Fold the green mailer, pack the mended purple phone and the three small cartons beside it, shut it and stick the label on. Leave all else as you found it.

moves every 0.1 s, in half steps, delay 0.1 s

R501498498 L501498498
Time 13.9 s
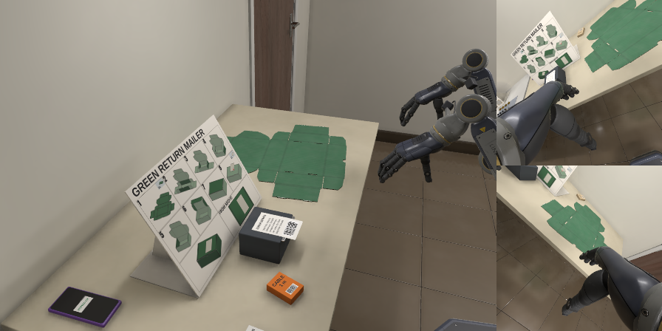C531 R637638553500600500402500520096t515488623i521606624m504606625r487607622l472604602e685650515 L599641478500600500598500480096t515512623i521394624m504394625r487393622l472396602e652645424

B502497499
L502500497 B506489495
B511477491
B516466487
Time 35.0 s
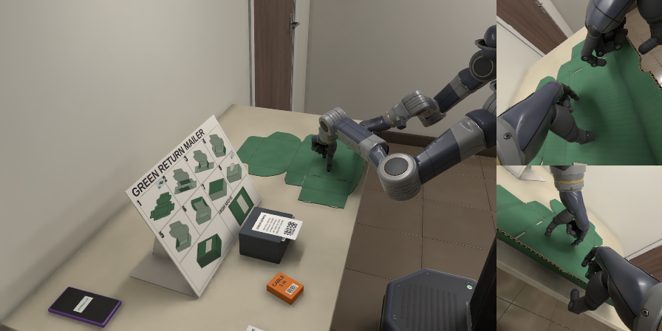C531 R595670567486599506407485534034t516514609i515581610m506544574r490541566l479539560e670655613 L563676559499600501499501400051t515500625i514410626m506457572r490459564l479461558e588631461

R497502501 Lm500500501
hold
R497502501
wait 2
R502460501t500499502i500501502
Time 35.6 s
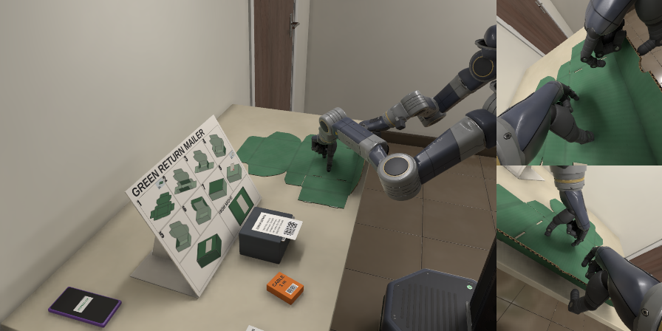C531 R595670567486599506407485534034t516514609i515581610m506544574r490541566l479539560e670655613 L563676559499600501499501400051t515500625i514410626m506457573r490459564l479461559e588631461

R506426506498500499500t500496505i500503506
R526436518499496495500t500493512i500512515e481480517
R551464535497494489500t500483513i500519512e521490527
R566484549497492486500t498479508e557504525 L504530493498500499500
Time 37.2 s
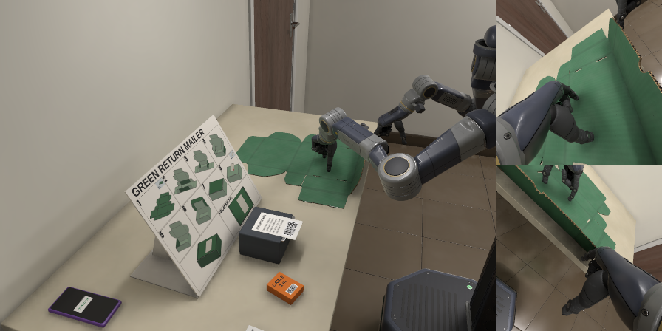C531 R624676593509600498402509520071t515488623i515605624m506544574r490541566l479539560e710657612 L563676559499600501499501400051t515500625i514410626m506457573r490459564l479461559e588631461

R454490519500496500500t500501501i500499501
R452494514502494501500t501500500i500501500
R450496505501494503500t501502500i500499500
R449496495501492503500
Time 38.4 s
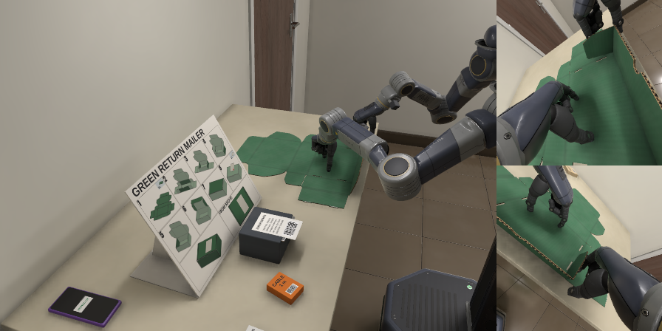C531 R600669587502600499403502525010t516528627i517562626m506544570r490540562l479540556e681656617 L563676559499600501499501400051t515500625i514410626m506457573r490459564l479461559e588631461

R480500463501516503500t503514493i502489494m500500497r500500497l500500498e458496492
R482504457501510503500t506513493i502492492m500500497l500500498
R485508454t506509496m500500497r500501497l500501498
R492506467t506505498i500500496m500500497l500501498
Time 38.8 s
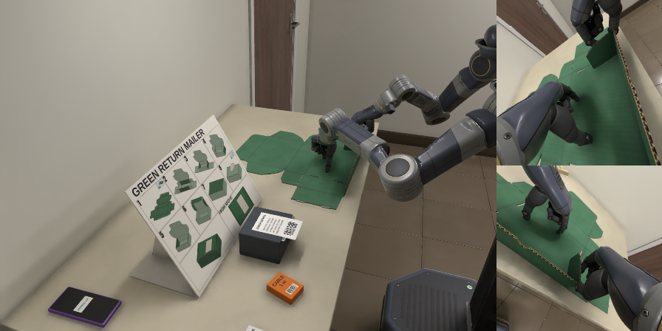C531 R596669580500600500406500534000t510541619i519551618m506544566r490540559l479540553e674655614 L563676559499600502499502400052t511503624i514415626m506457573r490459564l479461559e589632460

Rt508506496i501498493m500500497
Rt510511484i503493476m500501498r499501498l500501499
R497500493t510511479i503494481r499501499
R500488507t508504486i500502492m500500502r500500501l500500501 Lt505496501
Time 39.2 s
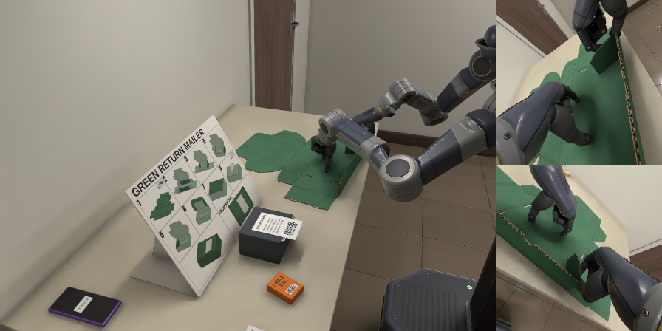C531 R596670578500600500406500534000t511544612i521547603m506544563r490542557l478541552e673656614 L563676559499600503499503400052t510503624i514417626m506457573r490459564l479461559e589632460

R506474525500498500500t505499495i499504505m500498505r500499506l500499503
R511464532501496498500t504490500i497514509m500499506r500499505l501498507
R510456529501494498500t502494500i497511511m500500508l500499504
R509454524499494497500t502490499i496517509r500500502e484474527
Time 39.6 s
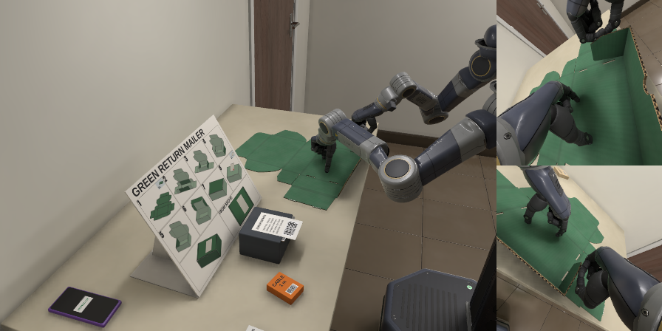C531 R597663582500600500405500531000t516537607i520553602m506543569r490541562l479540556e673653617 L562676558499600502499502400051t511503624i514416626m506457573r490459564l479461559e589632460

R509456520499494497500t500485501i497518504m500500505r500500502l500500502
R505474512t499480504i497523506m500500502r500500502l501499503
R501492505t498483508i498517507r500500502
Rt498488507i499511507r500500502
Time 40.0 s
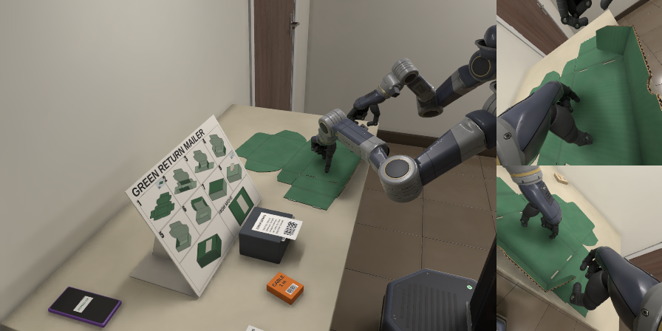C531 R598656585501600500404501528021t516522608i516573610m506543574r490541564l478539559e671650621 L562676558499600502499502400051t511503624i514416626m506457573r490459564l479461559e589632460

hold
Rt500496502
R499502502500498500500t500498501
R514502499499500497500t501496507i500507509
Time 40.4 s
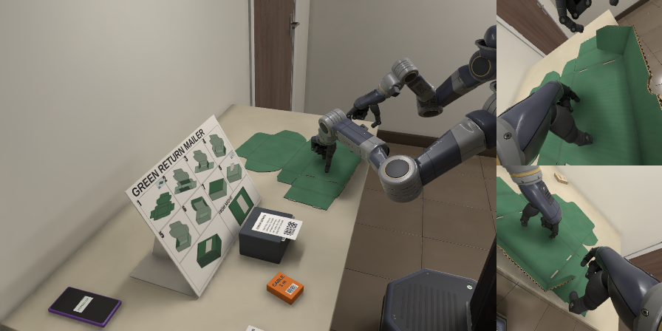C531 R599656586501600500404501528039t514510615i515584616m506543574r490541565l479539560e671650621 L562676558499600502499502400051t511503624i514416626m506457573r490459564l479461559e589632460

R540502496499502495500t498492509i500506509
R558502493497502493500t500494507i500506506
R562504493498502492500t499488503i500510501
R553514492498502492500t502495501i500505500
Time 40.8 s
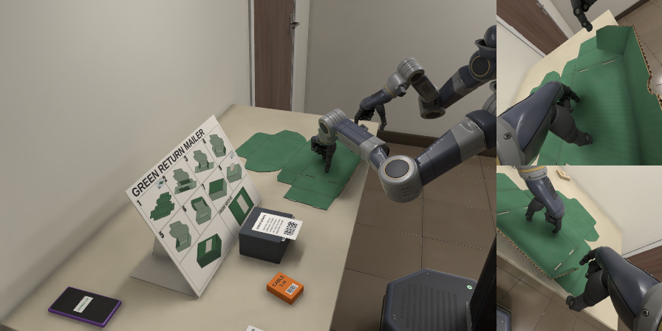C531 R608656584505600498404505529051t514502624i515592626m506543574r490541566l479539560e676653619 L563676558499600502499502400051t511503624i514416626m506457573r490459564l479461559e589632460

R538534495499502495500t502491499i500509498e546522485
R523550497t501493499e559524479
R509560501e560526473
R495548497500502500500i500501500
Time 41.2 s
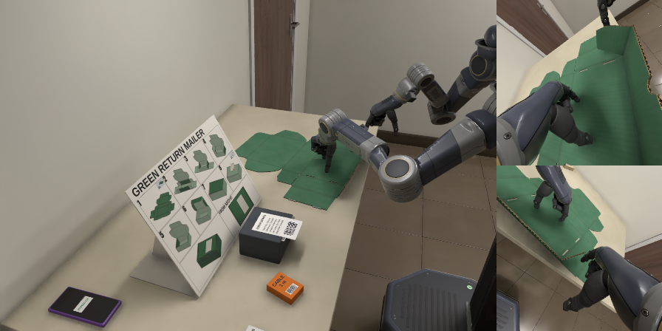C531 R615664583508600498405508530067t515491624i515603624m506543574r490541566l479539560e688658614 L563676558499600502499502400051t511503624i514416626m506457573r490459564l479461559e589632460

R479522492501504503500
R470504487501506503500t500501500
R467498485501506505500
R467496485501508505500t500502501i500498501
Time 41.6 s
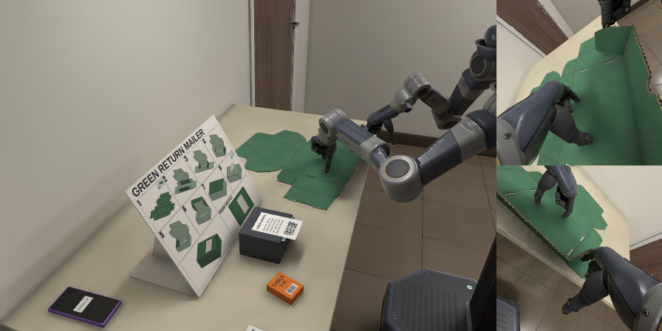C531 R611669580506600498406507533068t515490624i515603624m506543574r490541566l479539560e683659613 L563676558499600502499502400052t511503624i514416626m506457573r490459564l479461559e589632460

R470496484501508505500
R473494479501510505500t500506502i500493502
R478490475501514505500t500519503i501481503m500500498r500500499l500501498
R481488473501516503500t500529502i501471502m500500497r500500497l501500497
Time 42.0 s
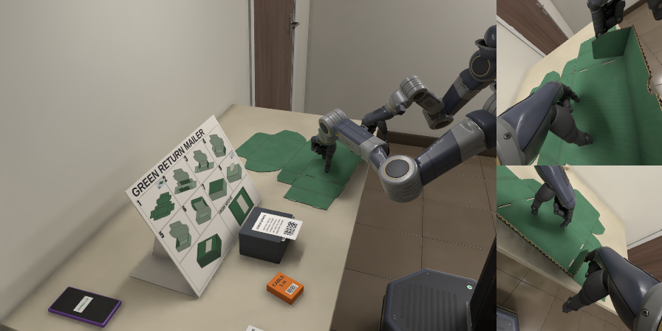C531 R604667576502600499408502540061t515494625i515598626m506543574r490541565l479539560e674658611 L563676558499600502499502400052t511503624i514416626m506457573r490459564l479461559e589632460

R481488473501514503500t501540498i502462498m500500497l501500497
R481498477501510503500t501523498i502478498m500500497r500500497l501501497
R476518486t502523494i503479494m500500497r500500497l501500497
R476524490500502500500t502514496m500500497l500500498
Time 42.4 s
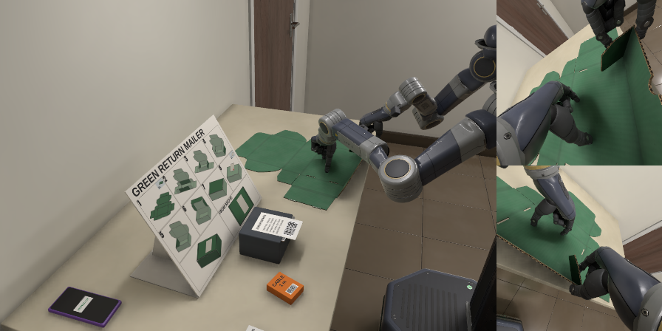C531 R600666570500600500413500549009t515529625i517563626m507543570r490541562l479540556e666657608 L563676558499600502499502400052t511503624i514416626m506457573r490459564l479461559e589632460

R481516493t502516492i501488492m500500497r500500497l500500498e490496501
R486508496t502511494i500495496m500500497l500500498
R489506496i500496497m500500497r500501497l500501498
R491504495t504508497i501496498m500500497l500501498
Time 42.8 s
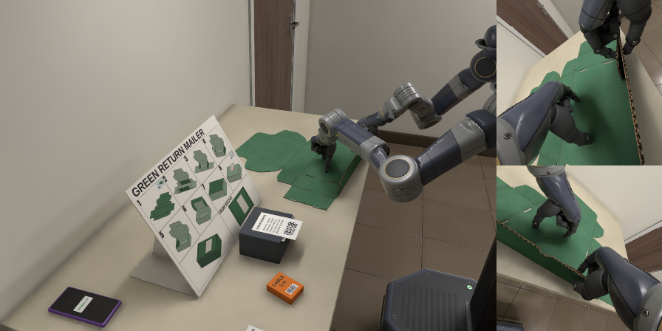C531 R596669569501600500413500549000t514537621i517556621m507544566r490540559l479540553e664656608 L563676558499600502499502400052t511503624i514416626m506457573r490459564l479461559e589632460

Rt505507497
Rm500501498r500501499l500501499
Ri501495497l500501499
R501496505m500501499
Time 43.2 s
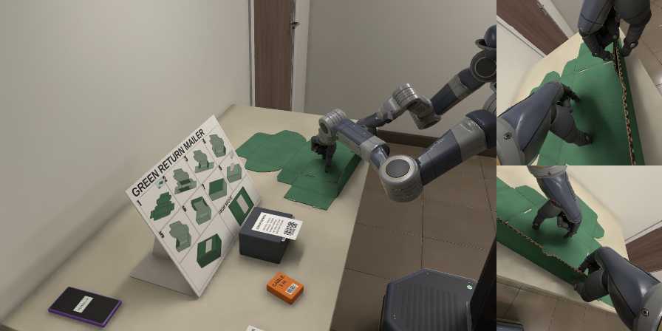C531 R596669569500600500413500549000t514537621i517556621m507544563r490542557l478541551e663656608 L563676558499600502499502400052t511503624i514416626m506457573r490459564l479461559e589632460

R510484522t505507497r499501499
R516468533500496500500i501496498
R516456533500494500500t501508497
R514452527498494499500t499507497
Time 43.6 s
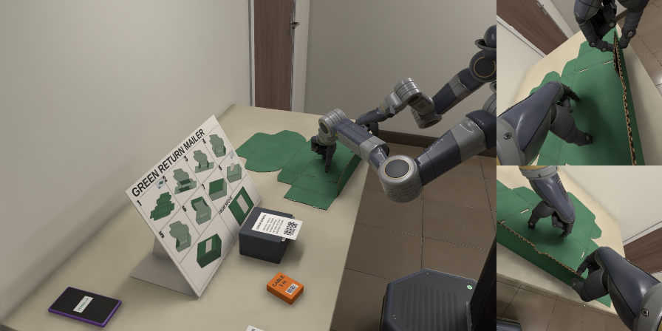C531 R598664573500600500412500547000t519538620i518555620m507545563r490543556l478542551e665655610 L563676558499600502499502400051t511502624i514415626m506457573r490459564l479461559e588632460

R512450523499492497500
R509462517t499504498e484480519
R505484508i500497499
R499502502t497463504i497533501m499499511r501498510l501497509 L501500503500500500500
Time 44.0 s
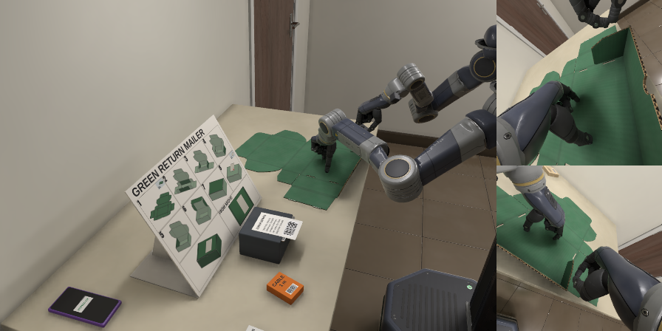C531 R600656576501600500410501544000t518542619i518554619m507545563r490543556l478542551e663652613 L563676558499600502499502400051t511503624i514415626m506457573r490459564l479461559e589632460

Rt497466499i497530497
hold
Rt499492493m500500503 L504502498
Rt500509499i501491497m501500500r500500499l500501499
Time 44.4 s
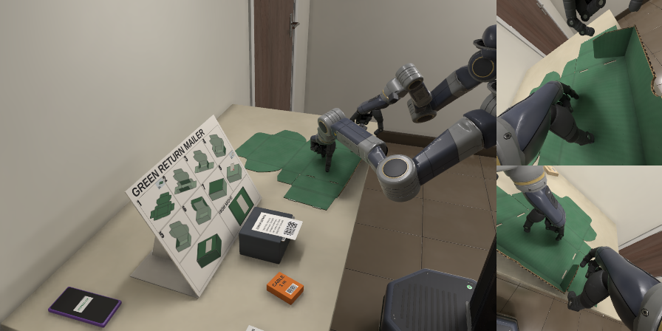C531 R599657577502600499410502544039t515509618i515583617m506544573r491541566l479538560e662652613 L562676559499600502499502400055t514502624i515407626m506457573r490459564l479461559e588632461

Rt498499500i500501500m500500501r499500500l500501500 Lt501499500i500499500m500500501r500500502l500500501
R503500499t501498499
R503498499t499495498 L504512498498500499500t502499500
R504496500t500498498 L509526496497500498500
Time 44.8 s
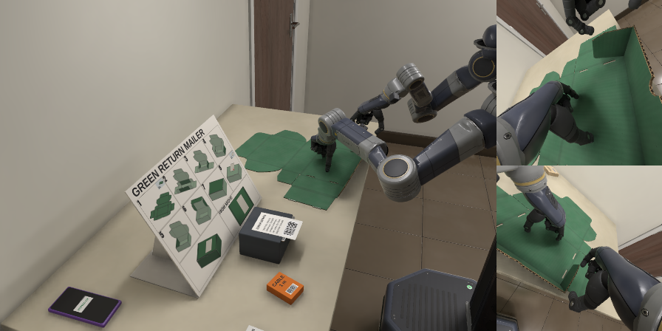C531 R600656577502600500410502544039t515510616i515584617m506544575r490541566l479539560e662652613 L563676559499600501499501400056t513502624i515406626m506457574r490459566l478461559e588632461

L509530493t503498500
hold
Lt506498501
Lt507498501i502501500
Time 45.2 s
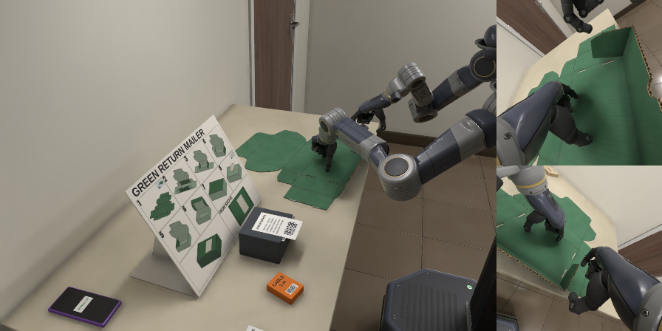C531 R600656577501600500410501544040t515509615i515584617m506544575r490541566l479539560e662652613 L563677559499600501499501400056t511502624i514405625m506457574r490459566l478461560e588632461

hold
R499498502 L506528494499498497500t508497501i502501500 B500501499
R499498502500498500500 B500503497
R499500502500496500500 L509528493499496497500t509496502 B501506493
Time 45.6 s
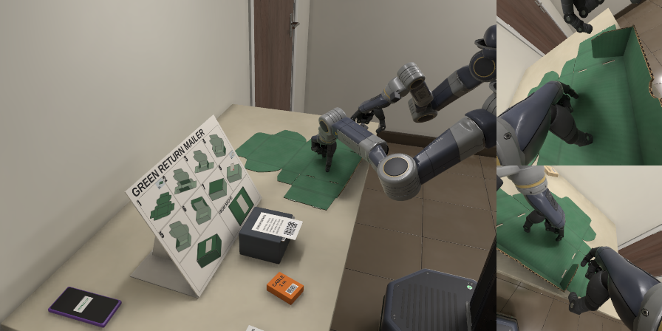C531 R600656577502600499410502544040t515509615i515584617m506544575r490541566l479539560e663651613 L563677559499600501499501400056t512502624i514405625m506457574r490459566l478461560e588632461

R499500502500496500500 L510528492i502501501 B501509490
R501500503500496500500 L510528492499494497500t510495501i502501501 B501512488
R500500504500494500500 L511528490498494499500t510495501 B501513486
R500500504500494500500 L511528490499494497500 B501514485
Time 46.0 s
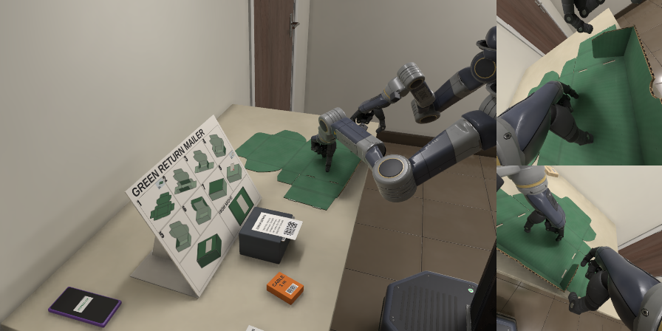C531 R600656577501600499410502544040t515509615i515584617m506544575r490541566l479539560e665652611 L563677559499600500499500400056t513501624i515405625m506457574r490459566l478461560e585632460

R499500506500494500500 L511528493499492497500t510496501 B501514485
R499500506500494500500 L511528493499492497500t511496501i502503501 B502514485
R500500504500494500500 L512528491499494497500i501503501 B502512486
R500500504500496500500 L511530493499496497500 B501511488
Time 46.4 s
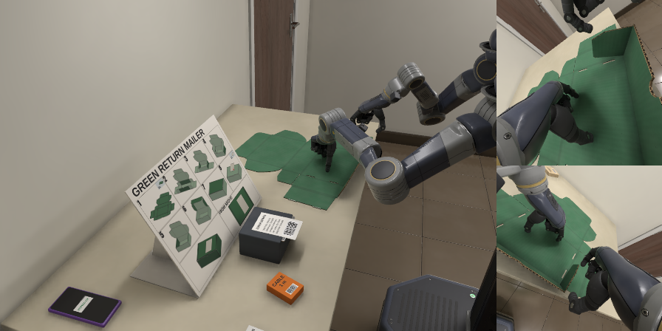C531 R600656577502600500410502543040t515509615i515584617m506544575r490541566l479539560e669652607 L562677559499600500499500400055t514501624i516404626m506457574r490459566l478461560e579632459

R501500505500496500500 L511530493499496497500t511495500 B500508491
Li501503500 B500506494
hold
L510528494499498497500t511496501i500505500
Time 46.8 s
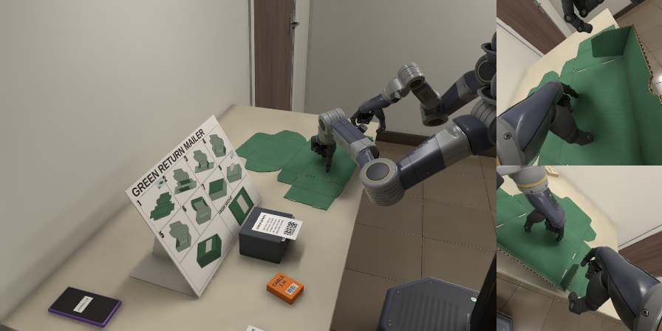C531 R600656576502600500410502544040t515509615i515584617m506544575r490541566l479539560e670652605 L562677559499600500498500400055t514501624i515404625m506457574r490459566l478461560e577633458

hold
Lt512496501i501506501
Lt512495501i501506501
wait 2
L505514496500498500500t513494501i501507501
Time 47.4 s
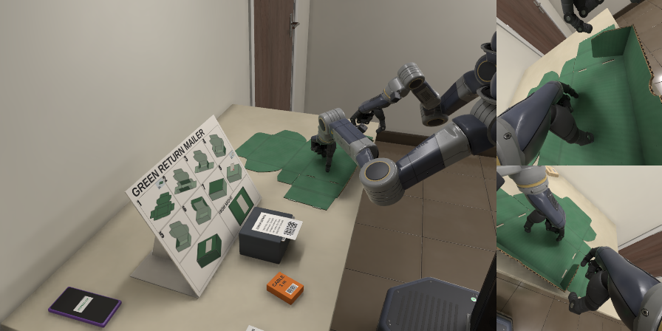C531 R600656577502600500410502544040t515509615i515584617m506544575r490541566l479539560e670652605 L563677559499600500498500400056t514501624i515404625m506457574r490459566l478461560e577633458

L508526495499498497500
L509530493i500507502
L510530492t506494501i500506502
Lt505494501
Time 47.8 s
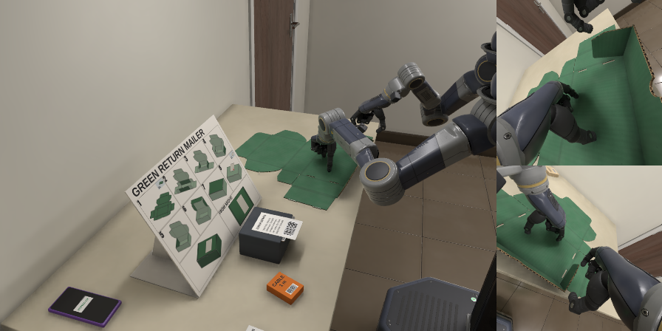C531 R600656576501600500410501544040t515509615i515584617m506544575r490541566l479539560e670652605 L563677559499600500498500400055t519501624i515405626m506457574r490459566l478461560e577633458

Li501507501
R499502495t500503496i500496494 L507528492t504500501i501501501
R492510470500502500500t501505493i501495493 L507512492498498499500t504501501i501500501
R488520442501506503500t501508492i501492493 L501496494498500499500t503500501i501501501
R486526429501506503500t501505495i501496496 L477492507500512500500t501501500i502501500
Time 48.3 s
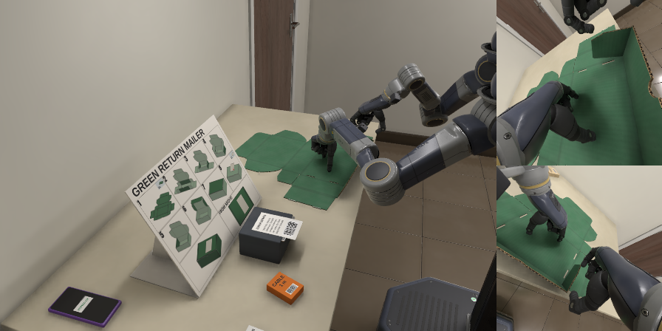C531 R599658572501600499411501545033t515513610i516579610m506544575r490541566l479539560e667653602 L563676559500600499498499400056t521501626i514404626m506457574r490459566l478461560e577633458

R488528435501506503500t501504497i501497498 L450492521500524500500t496498500i501502500r500501499
R493538456t501505499i501496499e493508480 L439492529500530500500t494491501i500508501m500500497r500500497l501500498
R500546481500502500500t500503499m500500499l500500499e518514490 L439492531502530501500t495490500i500509501
R503546495t500502500i500498500l500499500e530516492 L443494529502528501500t497505499i499496499m500500501r500500501l500500501
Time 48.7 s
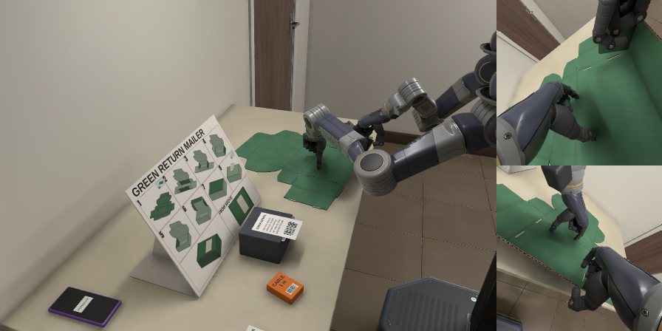C531 R596665560500600500412500548024t516520606i517574607m506544575r490541566l479539560e665655598 L552675564500600499480499402048t517496626i515410627m506456572r491460564l479461558e574627470

R504538498t500501500i500497500e529516494 L450498526500526500500t499502499i500499499m500500501r500500501l500500501
R503522499t501506499i501493498m501500497r500500497l501500498 L464506518502518501500t500506498i500494498m500500502r499500502l500500501
Rt500499500i500499500m500500501r501500500l501500500 L478518510502512501500t500497500i500501500r499500500
R501500498t500499500i499503500m500500501r500500501 L489526503t500503499i500497499m500500501r500500501
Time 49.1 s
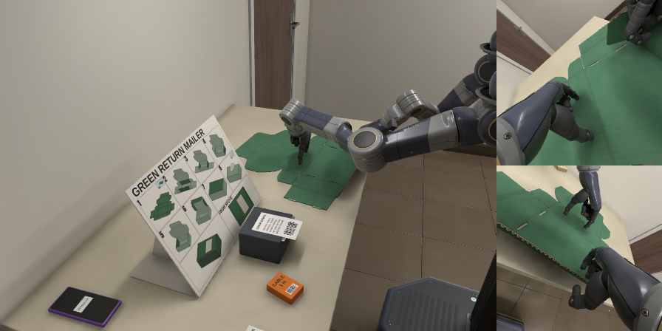C531 R596672560500600500412500548017t517524606i517568606m506544572r490541564l479539558e668657597 L542676569501600500464500407051t515498625i515408626m506457573r490460566l479461559e574622484

Ri499504501 L497528498i500498500
Rt501504501i501496501 L499530495t497501499i500496499
Rt501504500i501496500 Lt497500500
Rt501504500i501495500 Lt496500500
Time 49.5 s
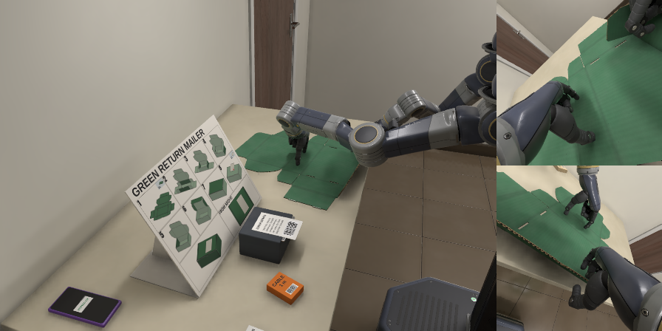C531 R597672560500600500412500548018t517523607i517569608m506544574r490541566l479539560e668657597 L542677570500600501463501407053t517501624i515409626m506457574r490460566l479461559e575622486

Rt500503500i500495500 L499530495i500495499
Lt495500500i499494499
Rt500502500i500495500 Li499493499
Rt500503500i500495500 Lt494500500
